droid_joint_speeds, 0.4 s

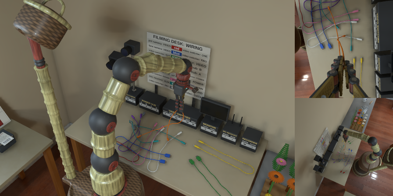R joints 13 5 24 90 1 62 -99, 565 -117 1186, 0 1 -100, 100 -8 -1, 2. Torso joints 294. Base. Camera -595 -626 2271, 66 41 -63, 52 -85 -1

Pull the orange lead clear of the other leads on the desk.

[0.22, 0.20, 0.08, -0.08, -0.01, -0.20, -0.14, 1.00, 0.000, 0.000, 0.000, 0.000]
